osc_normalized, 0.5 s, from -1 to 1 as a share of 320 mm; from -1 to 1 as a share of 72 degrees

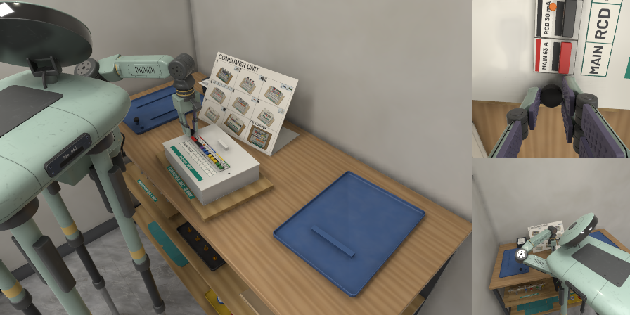R 525 -142 119, 0 0 -100, -85 52 0, 24. Base. Camera -383 -712 829, 71 31 -63, 37 -93 -4

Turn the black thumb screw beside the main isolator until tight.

[-0.001, 0.000, -0.001, 0.001, 0.000, -0.815, 0.75, 0.000, 0.000, 0.000]
